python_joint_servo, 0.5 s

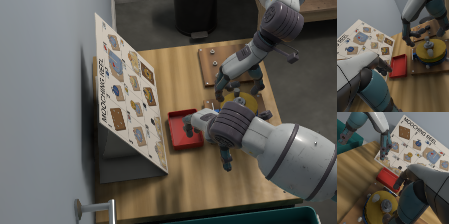R joints 141 -3 -88 98 69 -79 76, 606 361 119, 0 0 -100, 88 47 0, 51, tips 24 13 148, 25 109 152, 7 60 122. L joints 3 89 49 100 110 -73 -29, 633 565 122, 0 0 -100, -78 63 0, 119, tips 21 14 152, 30 -129 154, 5 -130 154. Torso joints 271. Camera 399 1415 1311, 24 -60 -76, -95 -30 -6
right.servo_j([2.465, -0.048, -1.542, 1.709, 1.199, -1.373, 1.334])
right.gripper.move(0.051)
right.move_thumb(0.024, 0.013, 0.148)
right.move_index(0.025, 0.109, 0.152)
right.move_middle(0.007, 0.060, 0.122)
left.servo_j([0.059, 1.557, 0.855, 1.744, 1.918, -1.277, -0.511])
left.gripper.move(0.119)
left.move_thumb(0.021, 0.014, 0.152)
left.move_index(0.030, -0.129, 0.154)
left.move_middle(0.005, -0.130, 0.154)
torso.move(0.271)

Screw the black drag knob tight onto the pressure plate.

right.gripper.move(0.119)
right.move_thumb(0.022, -0.014, 0.152)
right.move_index(0.034, 0.130, 0.154)
right.move_middle(0.009, 0.131, 0.155)
left.move_thumb(0.022, 0.015, 0.152)
left.move_index(0.030, -0.129, 0.153)
